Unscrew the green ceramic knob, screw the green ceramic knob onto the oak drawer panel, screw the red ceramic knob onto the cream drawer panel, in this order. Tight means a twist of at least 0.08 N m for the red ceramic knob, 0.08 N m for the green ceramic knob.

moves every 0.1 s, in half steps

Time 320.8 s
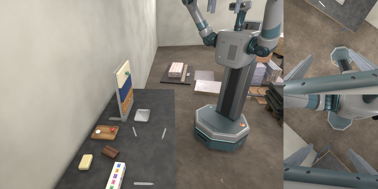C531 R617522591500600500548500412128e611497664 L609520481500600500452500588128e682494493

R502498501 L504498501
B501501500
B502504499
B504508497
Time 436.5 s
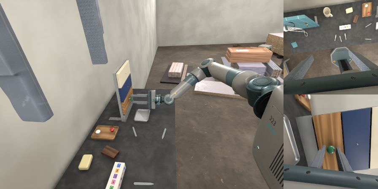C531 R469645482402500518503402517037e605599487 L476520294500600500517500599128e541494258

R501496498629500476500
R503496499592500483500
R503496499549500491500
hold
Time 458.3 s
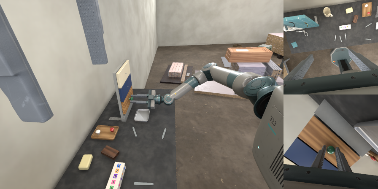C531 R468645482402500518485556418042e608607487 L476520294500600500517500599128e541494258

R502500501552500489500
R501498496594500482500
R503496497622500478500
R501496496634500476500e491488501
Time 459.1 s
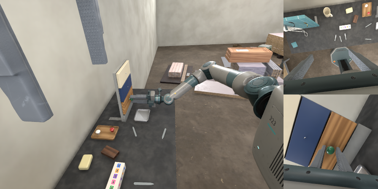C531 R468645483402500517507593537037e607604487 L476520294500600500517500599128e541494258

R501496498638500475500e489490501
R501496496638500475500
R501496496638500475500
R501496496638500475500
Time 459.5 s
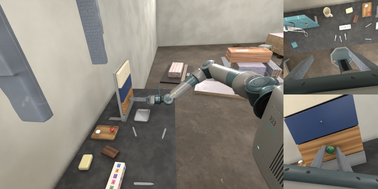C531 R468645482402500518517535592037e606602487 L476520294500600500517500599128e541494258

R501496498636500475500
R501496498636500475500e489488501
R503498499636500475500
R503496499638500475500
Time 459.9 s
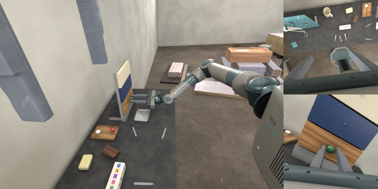C531 R468645482402500518516455588037e605601487 L476520294500600500517500599128e541494258

R503498499638500475500
R501496498638500475500
R501496496638500475500e487488500
R501496496639500473500
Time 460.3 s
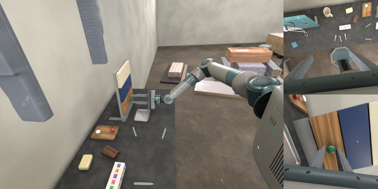C531 R468645482402500518505404527037e604600487 L476520294500600500517500599128e541494258

R501496498639500473500
R503498499630500475500
R503498499592500483500
R503496499549500491500
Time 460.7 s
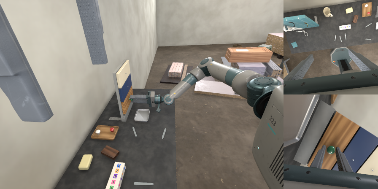C531 R468645482402500518493408461037e603598487 L476520294500600500517500599128e541494258

hold
R501496498504500499494
hold
hold
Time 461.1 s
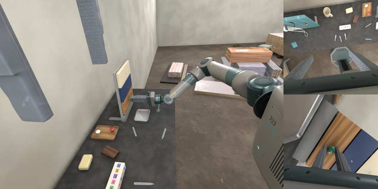C531 R468645482402500518492410457031e603598487 L476520294500600500517500599128e541494258

R501498496500500500494
hold
hold
R503498499493500502500
R503498499455500509494
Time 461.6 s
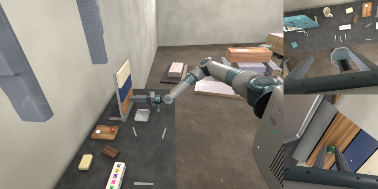C531 R468645482402500518493410458029e603598487 L476520294500600500517500599128e541494258

R503498499411500515500
R503498499379500522500e498504499
R501498498366500524500
R501498498362500525500
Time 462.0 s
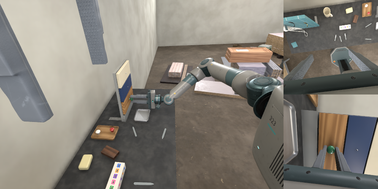C531 R468645482402500518503401517029e604599487 L476520294500600500517500599128e541494258

R501498496362500525500
R501496498362500525500
R503496499362500525500
R503496499361500527500
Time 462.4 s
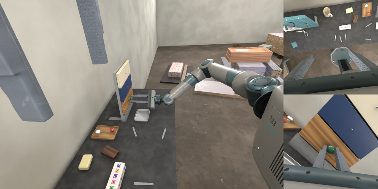C531 R468645482402500518515446583029e605601487 L476520294500600500517500599128e541494258

R503496499361500527500e504508499
R503494499361500527500
R503494499361500527500
R502494501362500525500
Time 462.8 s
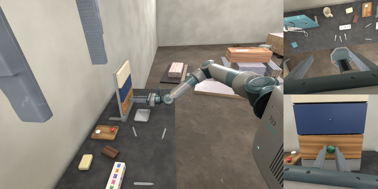C531 R468646482402500518517527595029e606602487 L476520294500600500517500599128e541494258

R502494501364500525500e498504499
R502496501363500527500
R502496501361502527500
R501496503361502527500
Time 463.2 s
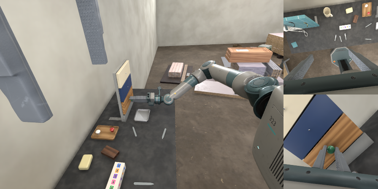C531 R468645482401500517508589545029e607603487 L476520294500600500517500599128e541494258

R503496503362502525500
R503496503362502525500
R503498503362502525500
R503498503362502525500e501508498
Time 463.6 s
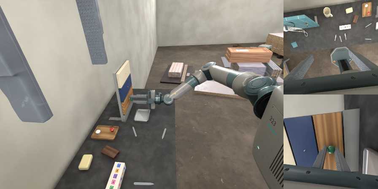C531 R468645482401500517494594465029e608606487 L476520294500600500517500599128e541494258

R503498503369500523500
R503500503407500516500
hold
R504500501482500503500
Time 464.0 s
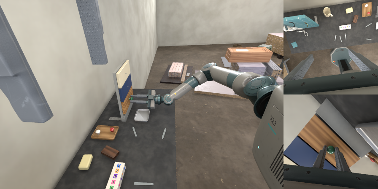C531 R468645482402499517485557419029e608607487 L476520294500600500517500599128e541494258

hold
hold
R504500501501500498500
hold
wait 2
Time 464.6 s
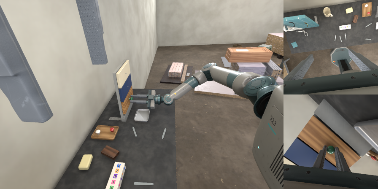C531 R468645482402499517485554417029e608607487 L476520294500600500517500599128e541494258

R504500501505500497514
R504500501516500495508
R503498499554500490500
R501496496593500484500
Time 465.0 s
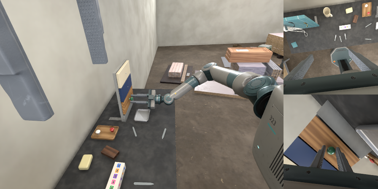C531 R468645483402500518486563424037e609606487 L476520295500600500517500599128e541494258

R499496496622500478500
R501498498634500476500e491490501
R501498498636500475500
R503496499636500475500
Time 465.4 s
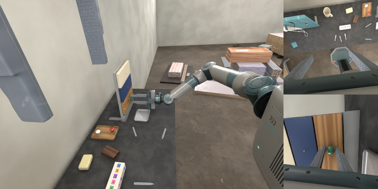C531 R468645482402500517498599487037e608605487 L476520294500600500517500599128e541494258

R501496498638500475500
R501496498638500475500e489490501
R501498496638500475500
R501496496638500475500
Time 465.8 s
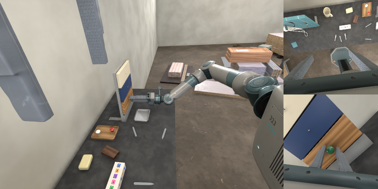C531 R468645483402500517511577563037e607603487 L476520294500600500517500599128e541494258

R501498496638500475500
R503496499638500475500
R503496499638500475500e489488501
R503496499636500475500
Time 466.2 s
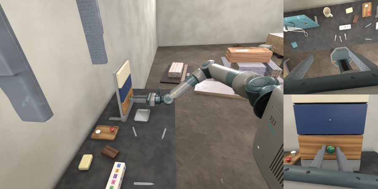C531 R468645482402500518518505598037e606602487 L476520294500600500517500599128e541494258

R501496498636500475500
R501498498636500475500
R501498498638500475500
R501496498638500475500
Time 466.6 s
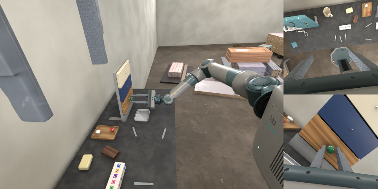C531 R468645483402500518513430570037e605600487 L476520294500600500517500599128e541494258

R501496496638500475500e487490500
R503496497638500475500
R503496499638500475500
R503496499630500475500
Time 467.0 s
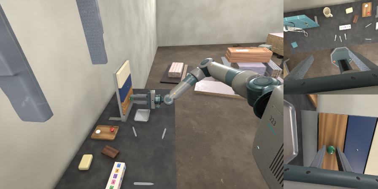C531 R468645482402500518500400497037e604599487 L476520294500600500517500599128e541494258

R501496498592500481500
R501496498549500491500
hold
R501496498504500499494
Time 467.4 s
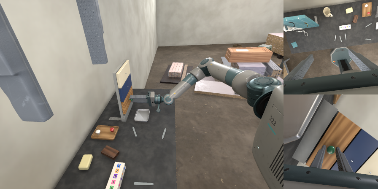C531 R468645483402500518492410458037e603598487 L476520294500600500517500599128e541494258

hold
R503498497500500500494
hold
R503498499493500502500
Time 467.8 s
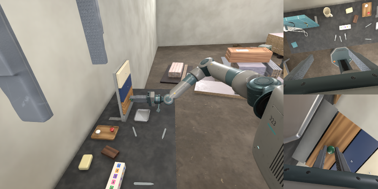C531 R468645482402500518492410457029e603598487 L476520294500600500517500599128e541494258

R503498499455500509500e492498499
R503498499411500515494
R503498499379500522500
R503498499366500524500
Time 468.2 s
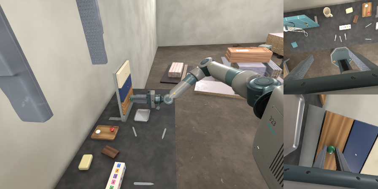C531 R468645482402500518500400497029e603598487 L476520294500600500517500599128e541495258

R503498499364500525500
R503498499362500525500
R503496499362500525500
R503496499362500525500e503508499
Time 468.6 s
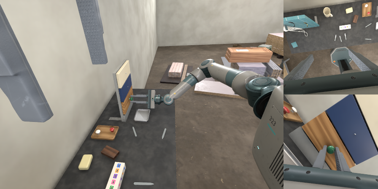C531 R468645482402500518513430570029e605601487 L476520294500600500517500599128e541495258

R503496499362500525500
R503496499362500525500
R503496499361500527500
R503496499361500527500e498506499
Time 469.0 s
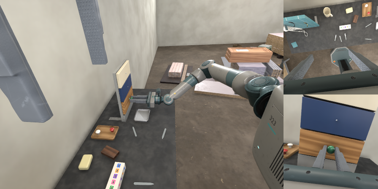C531 R468645482402500518518495598029e606602487 L476520294500600500517500599128e541494258

R502496501361500527500
R502496501361500527500
R502496501362500525500
R504496501362500525500
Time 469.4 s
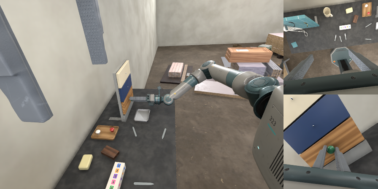C531 R468645482402500517511578562029e606603487 L476520294500600500517500599128e541494258

R504496501362500525500
R503496503362502525500
R503498503362502525500e501508498
R503498503360502524500
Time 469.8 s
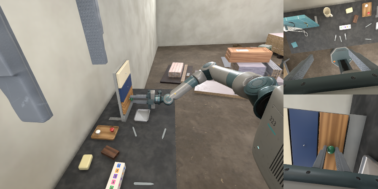C531 R468645482401500517497599486029e608605487 L476520294500600500517500599128e541494258

R503498503360502524500
R503498503369500523500
R503500503407500516500
hold
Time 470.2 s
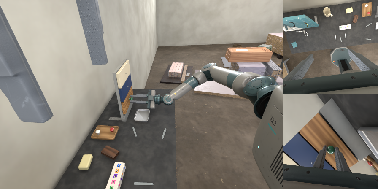C531 R468645482402499517486561422029e608607487 L476520294500600500517500599128e541494258

R504500501
hold
hold
R504500501503500497515
